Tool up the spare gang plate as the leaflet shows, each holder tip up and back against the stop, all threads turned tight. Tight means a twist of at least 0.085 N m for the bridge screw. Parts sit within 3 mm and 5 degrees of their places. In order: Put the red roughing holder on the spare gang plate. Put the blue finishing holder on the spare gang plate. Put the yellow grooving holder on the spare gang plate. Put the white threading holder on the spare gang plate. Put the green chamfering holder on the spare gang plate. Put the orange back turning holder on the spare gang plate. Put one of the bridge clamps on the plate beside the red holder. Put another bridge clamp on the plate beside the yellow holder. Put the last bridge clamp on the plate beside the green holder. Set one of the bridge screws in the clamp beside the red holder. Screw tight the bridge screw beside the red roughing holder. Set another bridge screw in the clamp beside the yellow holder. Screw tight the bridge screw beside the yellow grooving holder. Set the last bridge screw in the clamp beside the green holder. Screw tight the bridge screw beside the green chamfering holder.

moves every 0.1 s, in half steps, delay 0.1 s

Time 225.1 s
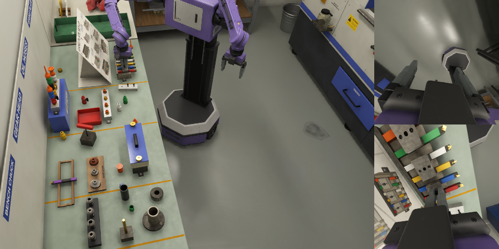C550 R429824627500600501599500489009e407751706 L579781573500600500415500553094e555691645

R500498500500662500500e506470494
R500498500501664502500
R500498500501664502500e508468493
R500498500501664502500
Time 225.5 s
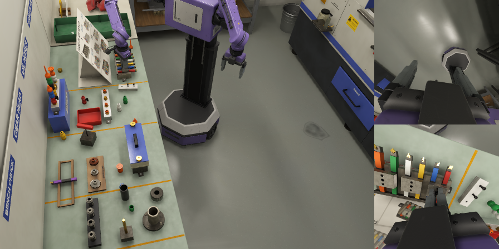C550 R429824627501600500554500416009e408746705 L578781573500600500415500553094e555691645

R500498500501664502500e509468492
R500498500501664502500
R500498500500664500500
R500498500500664500500e516460488
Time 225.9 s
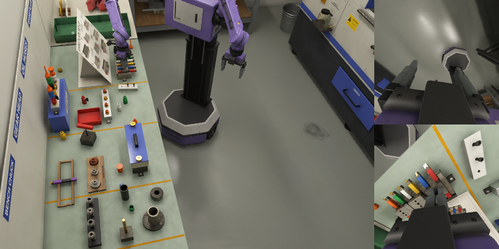C550 R429824627500600500467500406009e410741704 L578781573500600500415500553094e555691645

R500498500500664500500
R500498500500664500500e520460486
R500498500501662502500
R500498500501662502500e527458482
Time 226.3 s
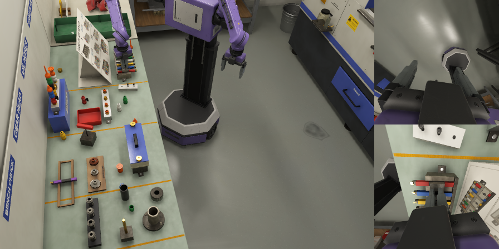C550 R429824627500600500406500467009e413734702 L579781573500600500415500553094e555691645

R499498498500664500500
R499498498500664500500e533456481
R499498498500664500500
R499498498501664502500e541452476
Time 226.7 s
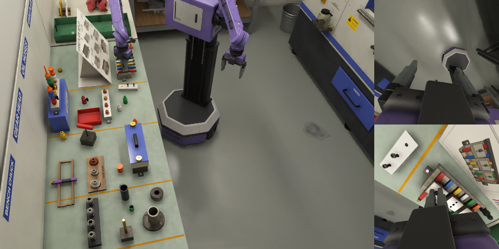C550 R429824627500600500415500553009e417727699 L579781573500600500415500553094e555692645

R499498498501664502500
R500498500501662502500
R500498500501662502500e555454470
R500498500501662502500
